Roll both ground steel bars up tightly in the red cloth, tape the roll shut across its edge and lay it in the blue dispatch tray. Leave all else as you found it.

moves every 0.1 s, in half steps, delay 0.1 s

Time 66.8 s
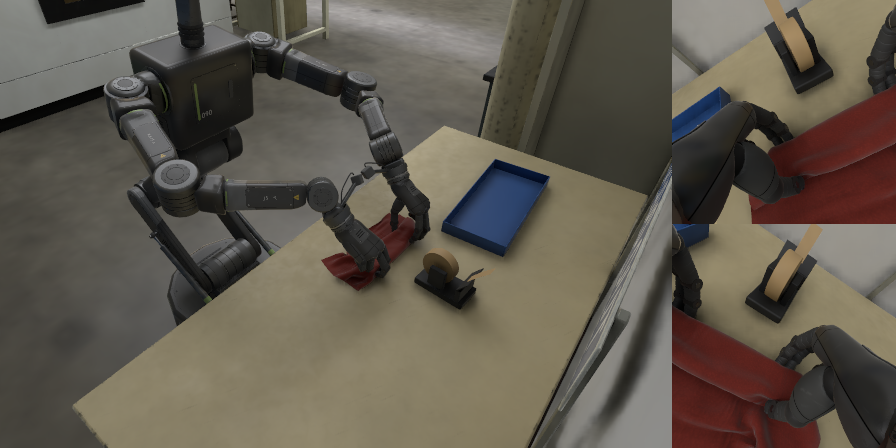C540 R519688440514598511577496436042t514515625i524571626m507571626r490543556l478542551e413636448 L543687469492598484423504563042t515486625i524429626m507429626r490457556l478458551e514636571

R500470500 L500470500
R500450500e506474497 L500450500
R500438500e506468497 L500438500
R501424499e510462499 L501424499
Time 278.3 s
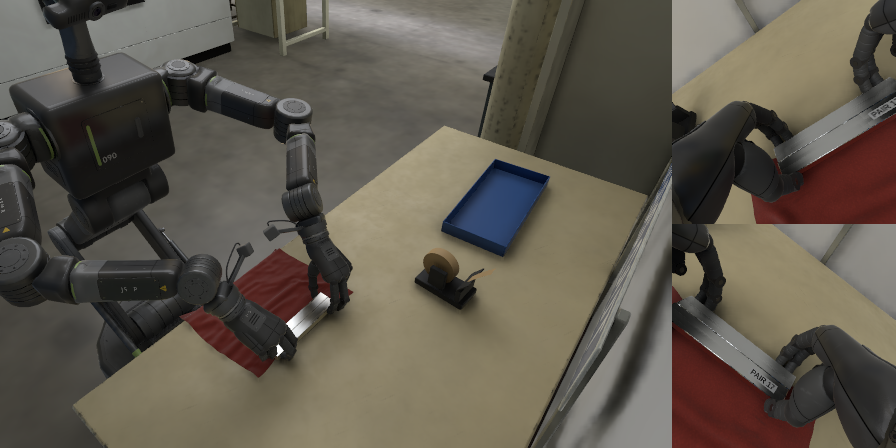C540 R467688385511598514588497452043t515514625i523573626m506570626r490543556l478542551e361637388 L491688414490598485429503570041t515483625i525426626m507427626r490457556l478458550e469632517

Rt500499500i500502500m500502500 Lt500501500i500498500m500498500
R499498501t500497500i500506500m500507500r500499501l500499501 Lt500505500i500495500m500495500r500501501l500501501
R499490501t500496499i500508500m500511499r500500503 L499492501t500506500i500493500m500493500r500501502l500501503
R499478501t500498500i500506500m500511499r500499504l501498505e503484497 L499480501t500503500i499496500r500502506l501502506
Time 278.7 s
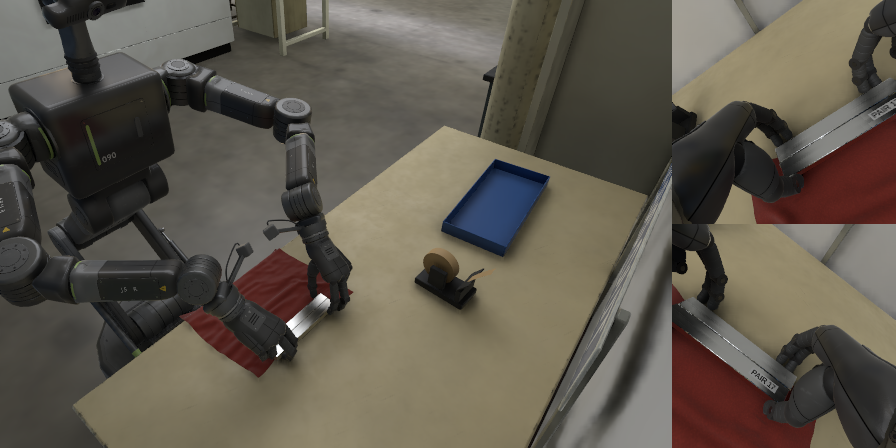C540 R467688385511598514588497452050t515512625i523578626m506575626r490543557l478541551e361637388 L491688414491598485429504570049t515486625i525422626m507423626r490457556l478459551e469632517

R497466500t500501500i500501500m501505499r500497505l501499504 L499466501r500501504
R497460500m501500500r500498506 L499460501t500499500r500501507l500500502e503476500
R497464503l500500502 L497464503r500501505l500500502
R499470501t500501500r500500503 L499470501r500501503
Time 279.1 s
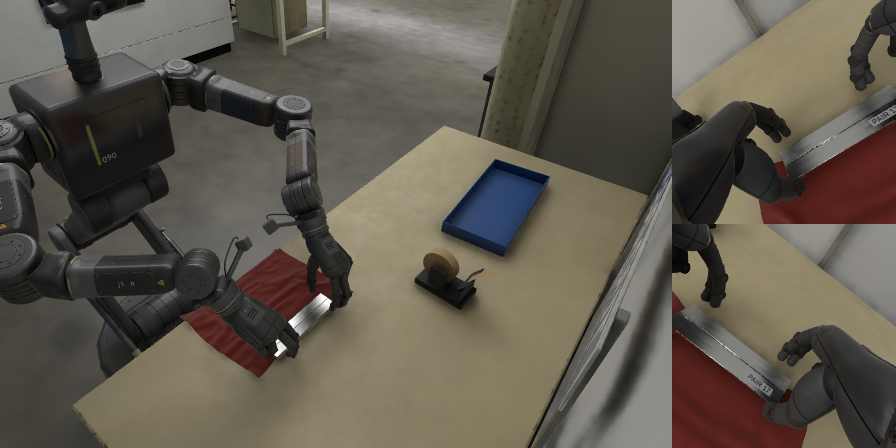C540 R467683385511598514588497452055t515512625i523581626m506582625r490540563l479540556e361633387 L491682414491598485429504570054t515488625i524419626m507419626r490459564l478460556e470628517

R499482501r500500502l500500502 Lr500500501
Rl500500502 L499492501l500500502
hold
Rl500500501
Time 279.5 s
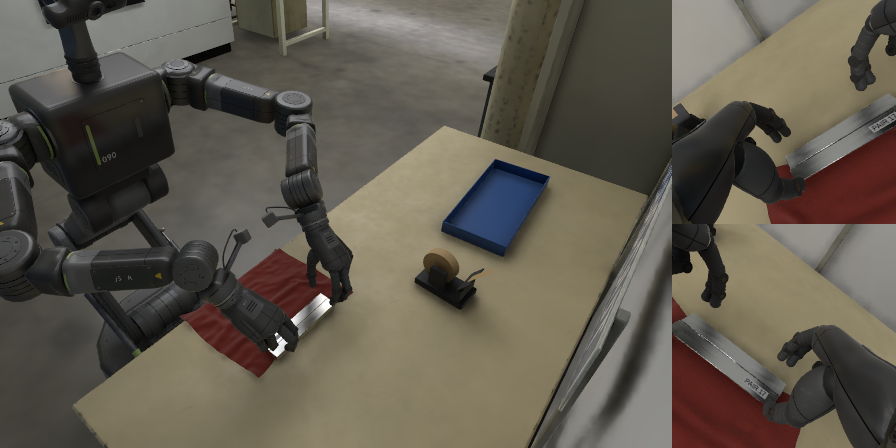C540 R467680385511598514588497452054t515512625i523581626m507581625r490540566l478539558e361632387 L491679414490598485429504570054t515488625i524419626m507419626r490460566l478461559e470628517

Rl501500501 Ll501500501
R489496506497502500500t500505500i500495500m500495500 L492496509500498500500t500495500i500505500m500506500
R476496513496506501500 L482496521503496497500
R453494524492514503500i500495500m500495500 L468494541504494493500i500505500m500506500
R429494537487520504500t500504500i500495500m500495500 L452492562506490489500t500496500i500505500m500504500
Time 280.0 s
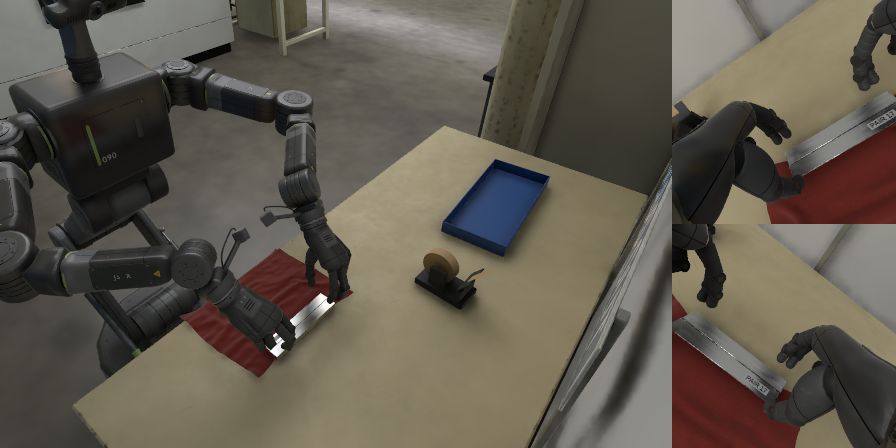C540 R464680386511599512586496450045t515516625i523577626m507577625r490540566l479539559e357632385 L489679416492599486428504569045t515484625i524423626m507424626r490460566l479461560e471627521

R414494547484522501500t500504500 L439494575506488486500t500496500e514490551
R407500551484520501500t500504499 L432498579506490486500t500496499i500503499m500503499e512492548
R411506553484514499500t501514497i500493498m500493498r500500498l500500498 L431504575503494486500t500487498i499507499m499507498r500500498l500500498e507500544
R417512553486510497500t500501500i501500500m500499500r500500501l500500501 L430510571500496486500t499499500i500500499m499500500r500500501l500501500e504510538
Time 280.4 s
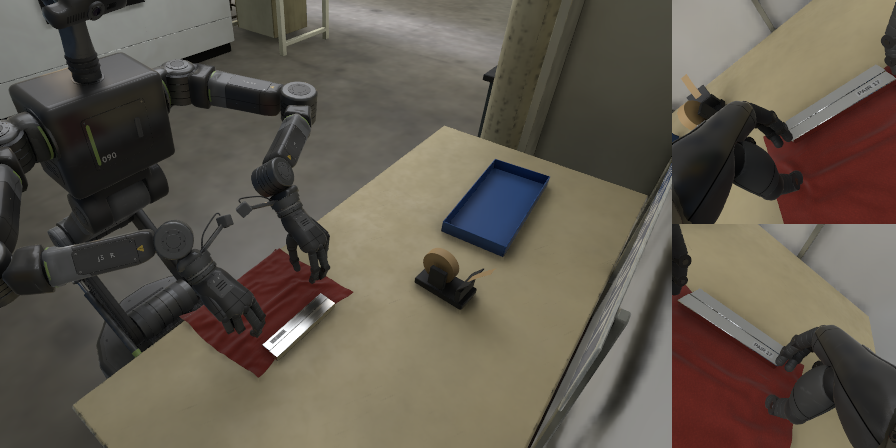C540 R447679395511599500579491439036t515521624i523572626m507572625r490540566l479539559e347632381 L477679431502599489424509564035t516479624i524428625m507428625r490460566l479461560e473626531

R420516555487504493500i500502500m500501500r500500501 L428518570497498486500i500498500r500500501l500500501e503516537
R420518558487502493500 L427520568494498486500m500497501l500500501e502522533
R420518558486500492500i500501500 L428520567494498486500t500502500e499524527
R422520558487500493500 L430518565494500486500e496528518
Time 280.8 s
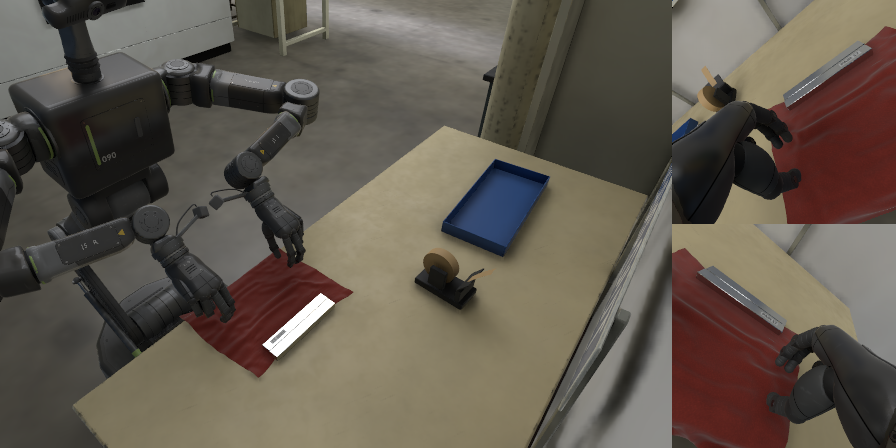C540 R432683406516598490576481438035t515522624i523572625m507572625r490540566l479539560e339636380 L464682444513598486424519562035t515478624i524428625m506428625r490460566l479461560e474630538

R432518548490500493500 L439516555496500487500e497524511
R448514538493500493500 L452512543496500490500e497520506
R469506523 L472506526
R486502511497500500500 L487504513500500497500
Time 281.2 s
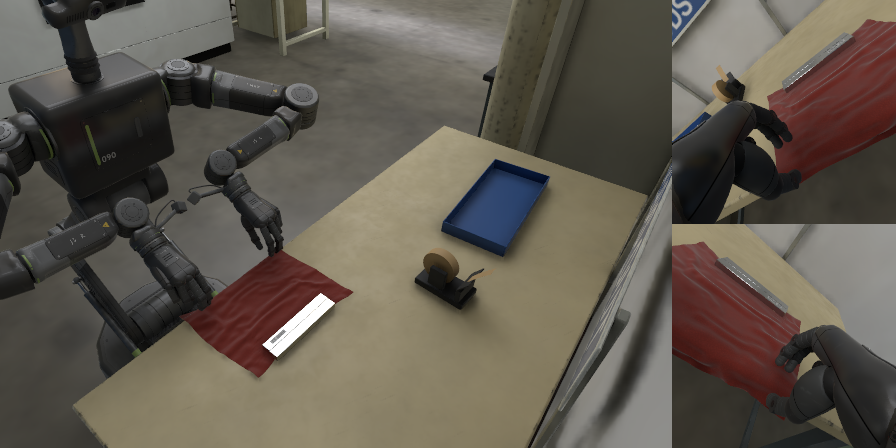C540 R420686414522596483574473439036t515522624i524572625m507572625r490540566l479539560e335641380 L453685454521596482426527561035t515478624i524428625m506428625r490460566l479461560e473634540

L496500504
L499498501
hold
R499498501499500499500t500498500i500502500m500503500 L499498501499500499500t500502500i500498500m500498500
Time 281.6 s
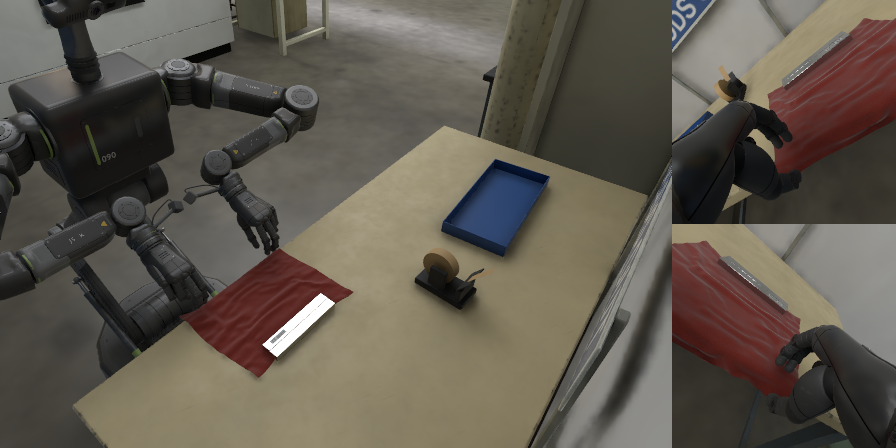C540 R419686415521596483575473439036t515522624i524572625m507572625r490540566l479539560e336641380 L452685455521596483426528561035t515478624i524428625m506428625r490460566l479461560e473634540

R494506503490500487500 L496506504490500487500
R492516506480500475500t500498500e493528507 L494516506480500475500
R490524504470502465500e493542513 L493524507470500465500
R493524504467500459500e493550518 L494524506466500461500
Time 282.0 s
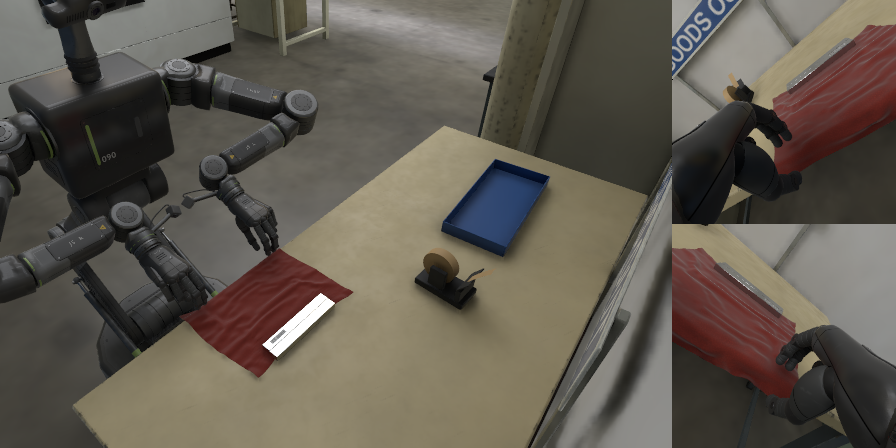C540 R418689415534589472569455443040t515520624i524574625m507575625r490540566l479539560e335646381 L452688456535589472431545557039t515480624i524426625m506426625r490460566l479461560e472640540

R494528503463500455500e494556523 L496526504463500455500
R496528501462500453500e500556525 L497526503462500453500
R499526501460500452500e506556528 L499526501460500452500e465580504
R500524500462500453500m500499500e499558533 L501526501462500453500e459586519
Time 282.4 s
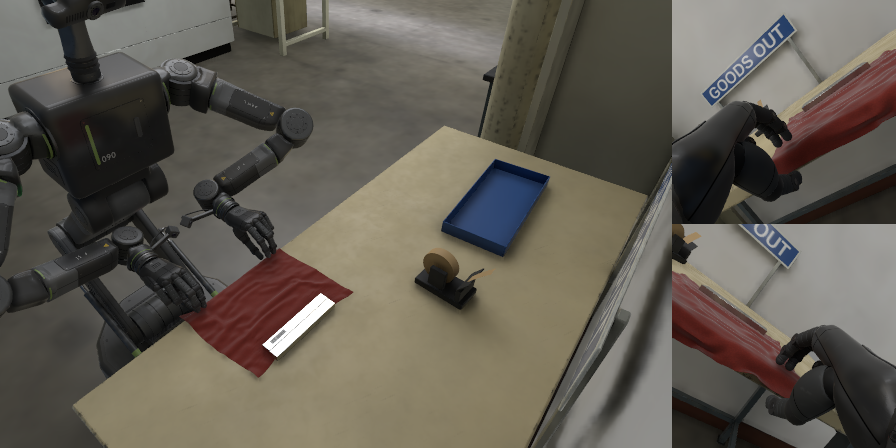C540 R419694414558565452550424458040t515520624i524574625m507575625r490540566l479539560e335656386 L453692455559565452449576541039t515480624i524426625m506426625r490460566l479461560e467653538

R500518500466498458500e492558534 L501522501467500459500e459576521
R500510500473498465500t500503500i500498500m500498500e486550531 L501510501473500465500t500497500i500502500m500503500e466556514
R501504499476500470500t500505500i500495500m500496500e485542527 L501504499476500470500t500495500i500504500m500505500e472544511
R503500497482500476500t500505500m500496500e489536526 L503500497480502475500t500495500m500505500e475536511
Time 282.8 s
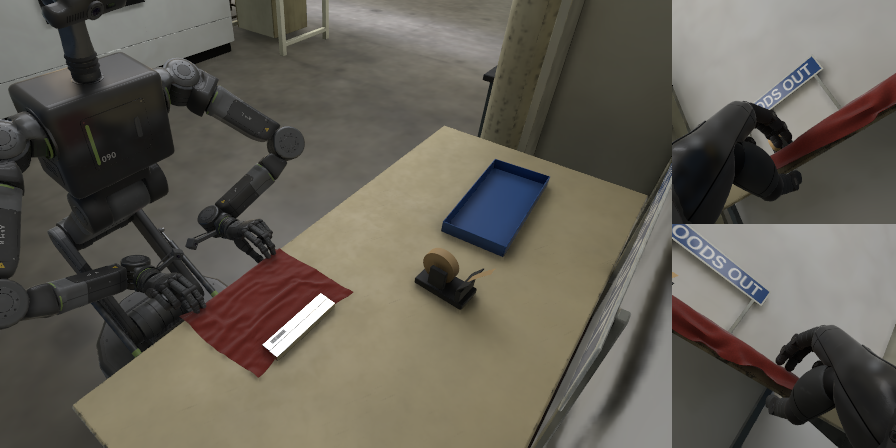C540 R419696413572537441529407476035t515522624i524572625m507572625r490540566l479539560e332667393 L454695455572538442471593524034t515478624i524428625m506429625r490460566l479461560e460666542

R503496497489500486500t500504500i500495500m500496500 L503496497487502484500t500496500i500504500m500505500
R501492499t500504500i500495500m500496500 L503492500496500496500t500496500i500504500m500505500e490512513
R501490499501500504500t500504500i500495500m500496500 L501490499501498504500t500496500i500504500m501505500e496504516
R500488500506500508500t500499500i500495500m500496500 L500490500507500510500t500496500i500504500m501505500e499502521
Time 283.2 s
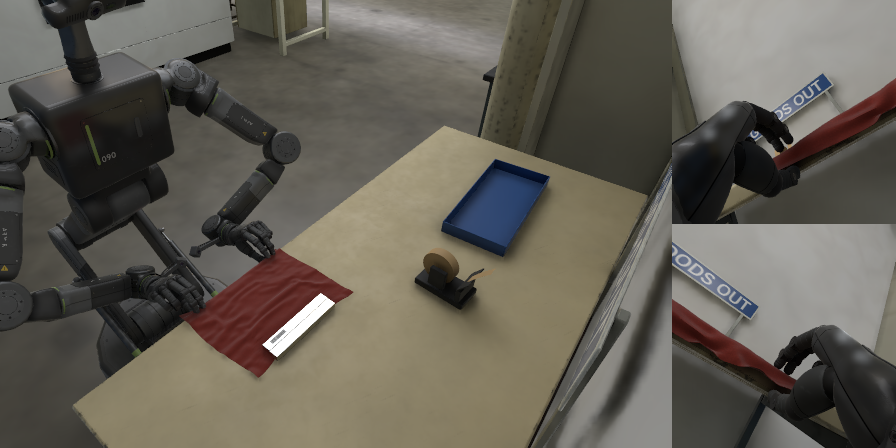C540 R420695413574531440524405480025t515526625i524566625m507567625r490540566l479539560e331669394 L454694454574531440476595519024t515473624i524433625m506435625r490460566l479461560e457669544

R500486500510500513500t500499500i500495500m500496500 L500488500510500513500t500499500i500504500m500505500
R500486500513500516500i500495500m500496500 L501486501513500516500t500501500i500504500m500506500
R501486499516500518500i500495500m500496500 L501486499516500518500i500504500m500506500
R501486499518500521500i500495500m500496500 L501486499518500521500i500504500m500506500
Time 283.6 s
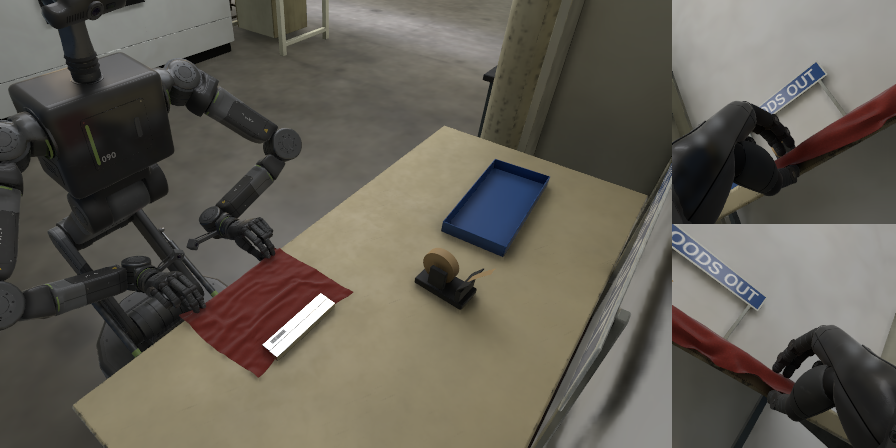C540 R420693413570543443533410473021t515525625i524559625m507562625r490540566l479539560e330666391 L454692454570543443466590527018t515473624i524438625m507442626r490460566l479461560e458667547

R501486499521500524500i500495500m500496500 L501484499521500524500i500504500m500506500
R503484497524500530500i500495500m500495500 L503484500523500528500i500504500m500506500e518472507
R504482496530500538500i500494500m500495500 L506482497528500537500i500504500m500506499e523464503
R506482494537500545500i500494500m500495501 L507482496537500545500i500504500m500506499e527458498
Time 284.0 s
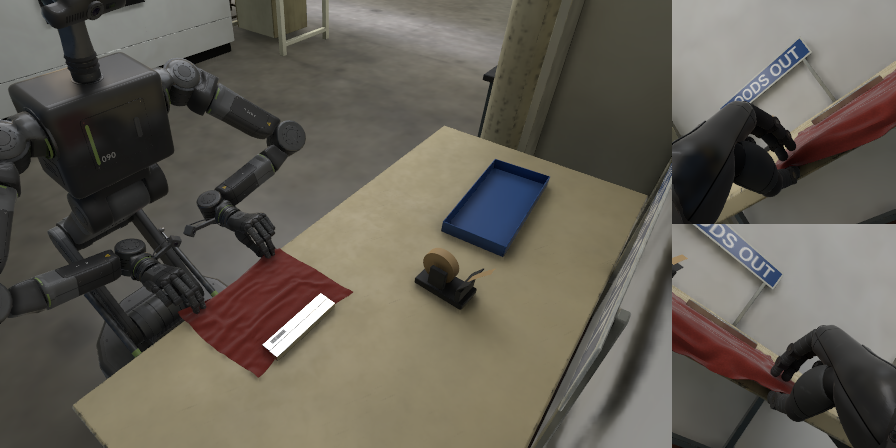C540 R420691412558565452551424458015t515525625i524554626m507556625r490540566l479539560e328661388 L455690454559565452450576541012t515473624i524443625m507449626r490460566l479461560e462662549

R507484496541500549500i499493499m500495500 L506482494543500551500i500504500e527454493
R506486497540500548500m500494500 L504486496540500548500i500505500e524454487
R504490499527500532500m500494500 L501490496526500534500i500505500e517466489
R499496501511500514500t500506499m500499499 Li500505500e507486496
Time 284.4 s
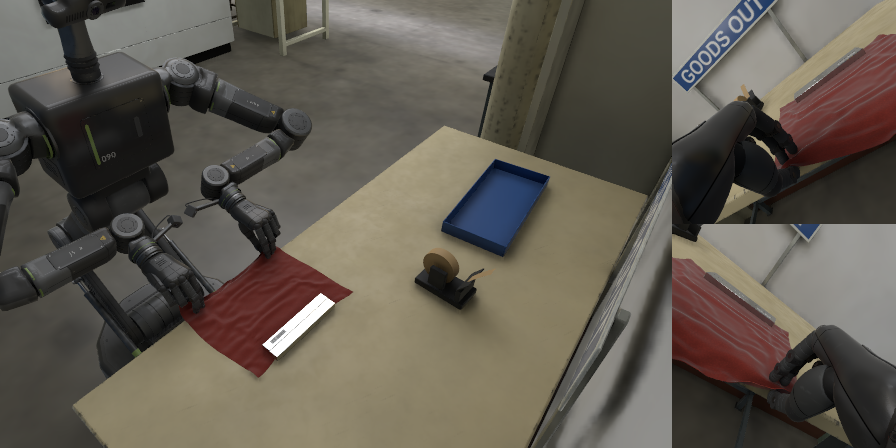C540 R421689412535589471569455443008t515525625i523547625m507549626r490540566l479539560e331652384 L455688454535589471431545556008t515473624i524448626m507453625r490460566l479461560e467653547

Rt501512498i499497499m499498498r500500498l500500498 L499500501503500503500i500505499
Rt501516497i498495498m499495497r500500497 Lt501491499i499502499m499503499r500500499l500500499
Rt501514496i498494497m499495497r500500497l501500497 Lt501486497i498503498m499505497r500500497l501500497
Rt501511497m500496498r500500497 L499498501t502483496i498504498m499507497
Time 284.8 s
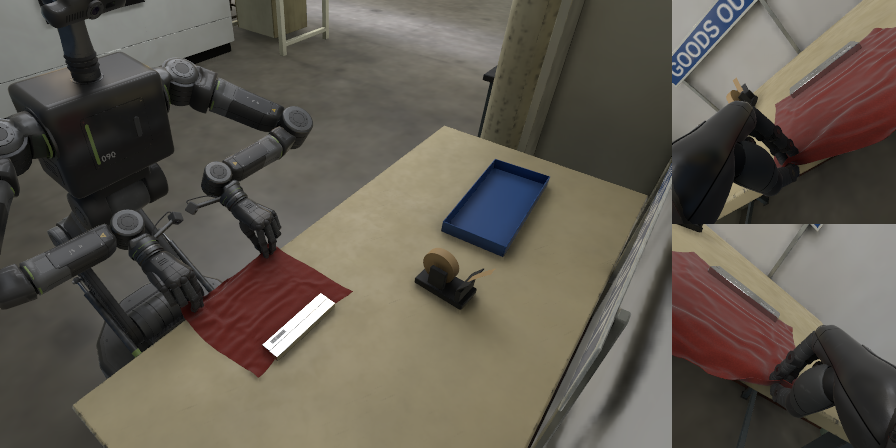C540 R421689412534590472569456443000t515535623i523547624m506546623r490540564l479540558e331652384 L455689454534590472430544557000t516467624i523453624m506455624r490460565l479461559e467653547

Ri498493497m500496498r500500497l501500498 Lt501487496i499504498r500500497l501499497
Rt501510497r500500497l500500498 Lr500500497l501500497
Rr500500497l500500498 Li499505498r500500497l500500498
Rr500500497l500500498 Lr500500497l500500498
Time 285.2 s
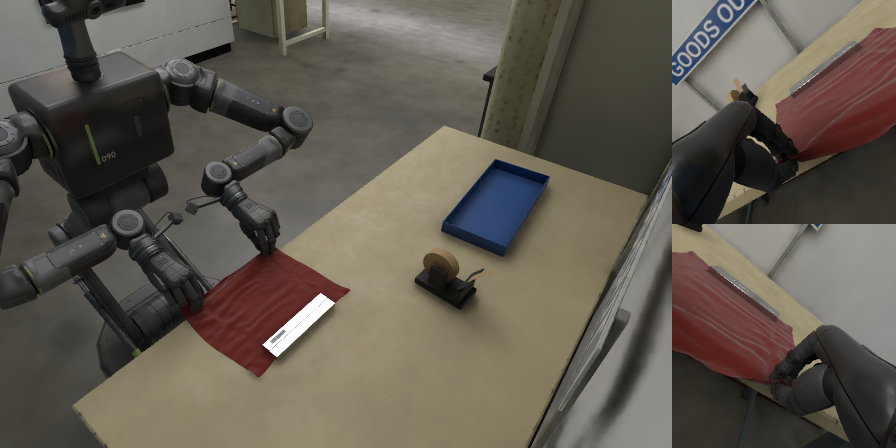C540 R421689412534590472569456443000t516535623i523546624m506546623r490540560l479540555e331652384 L455689454534590472430544557000t516466624i523453624m506455625r490460561l479461555e467653547

Rl500501498 Lr500500497l500500498
Rt501511496r500501498l500501498 Ll500499498
R500494500l500501498 L500494500t500487496r500499498l500499498
R507480496r499501498 L504480496
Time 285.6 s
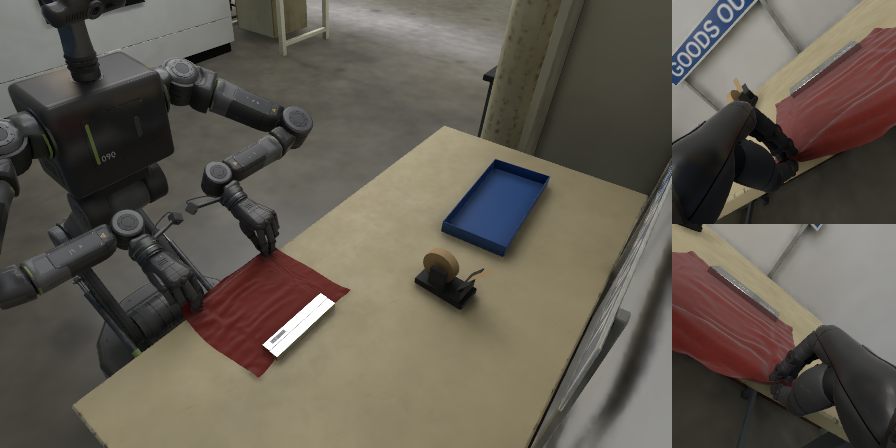C540 R421689412534590472569456443000t516536623i523546624m506546623r491541558l479541552e331652384 L455689454534590472430544557000t516466624i523453624m506455625r490460558l479460552e467653547

R514462489l500501499 L513462490r499499499l500499499
R525444480501500501500t501511497r500501499l500501499 L525442480501500501500r499499499l500499499
R537430469503500503500r500502499e521454484 L538430470503500503500
R554422457504500507500e531444483 L554422457504500507500r500499499
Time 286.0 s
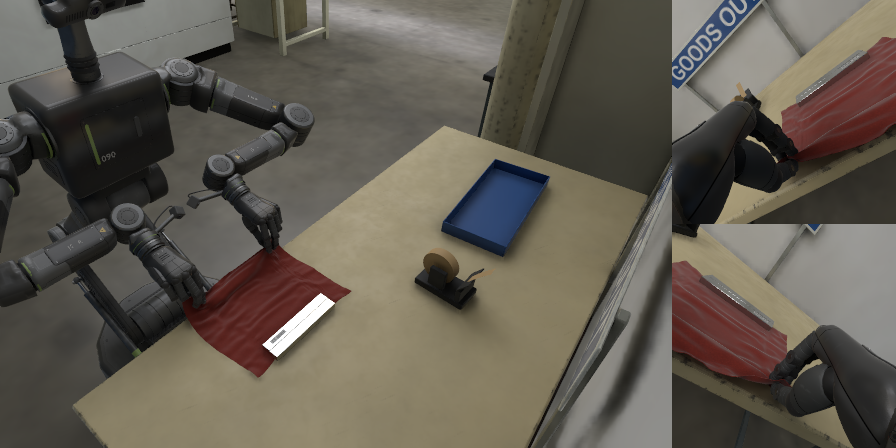C540 R425680408533591473570457442000t516536623i523547624m506546623r490542556l478542551e333646382 L460679450533591473430542557000t516466624i523453624m507455625r490458557l478459551e469648544

R565420446507500510500m499496498e535442487 L566422447507500510500r500498499
R573426440509500511500m499495498e538448493 L573424440507500510500
R578430436509500508500e542452497 L578430436507500510500
R582440435507500507500e547460501 L580440433506500508500
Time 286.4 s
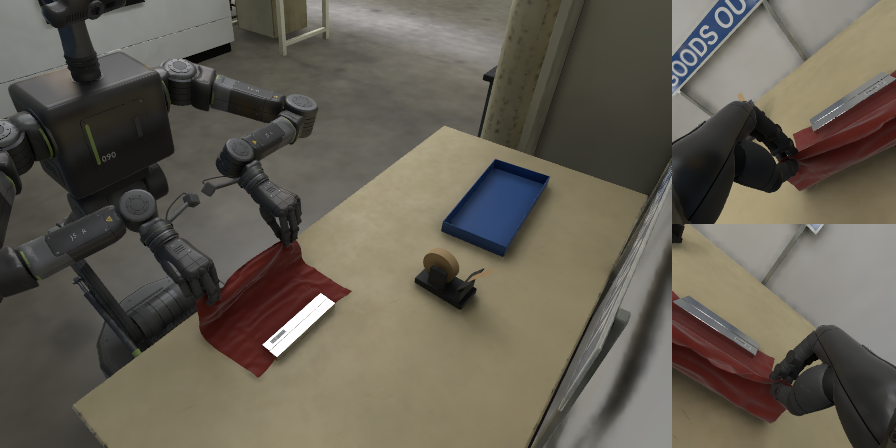C540 R440666397526594478573466440000t515536623i523547624m506545624r490543556l478542551e341636380 L474665438527594478427535559000t516466624i523453624m507455625r490457556l478459551e472638537

R586452430504500504500t501511496e550466507 L586452430506500506500
R587468429503500503500 L587468429
R587480426 L592480428500500500500e493478445
R590492423 L593492426e488484438
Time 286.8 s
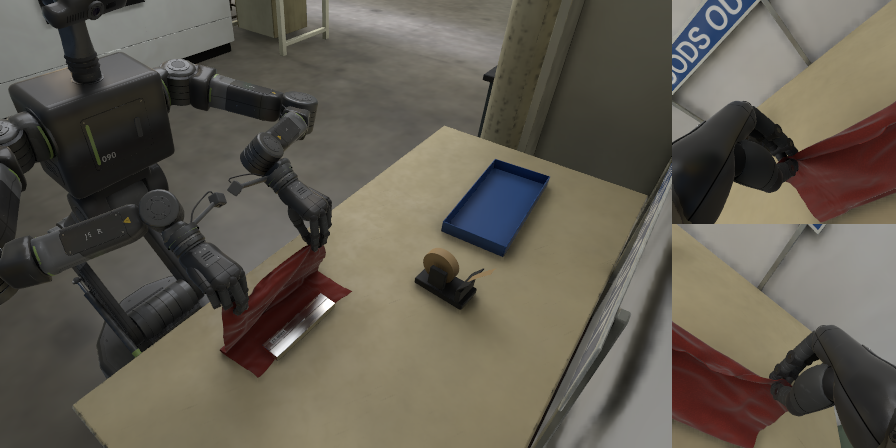C540 R457658383523595481574470439000t515536623i523546624m506545624r490543556l478542551e352630382 L491658424523595481426530561000t516466624i523453624m507455625r490457556l478459551e472632526

R590504423 L592502428e483488432
R585518429 L586520433e477498429
R576534435 L580534439e473504428
R565552443 L569552447
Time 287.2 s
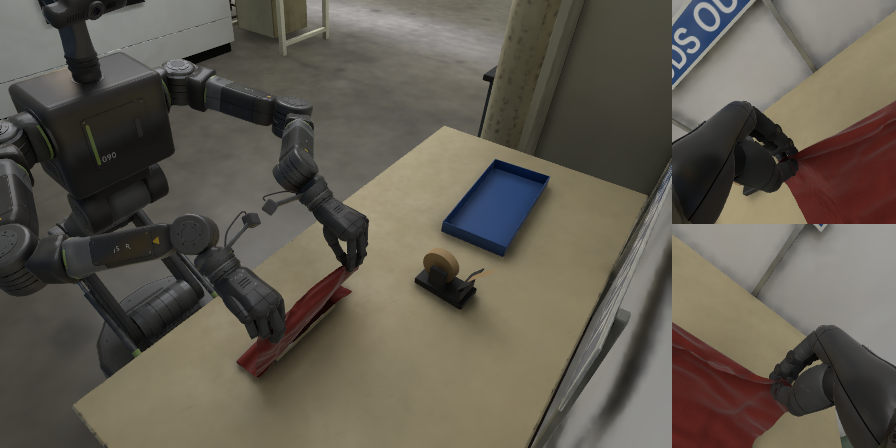C540 R475661368523595481574470439000t515536623i523546624m506545624r490543556l478542551e366629389 L509661410523595481426530560000t516466624i523453624m507455625r490457556l478459551e468630513

R554566452 L558564456
R538572464 L542572469
R524574479 L527574482
R514574486 L518576490
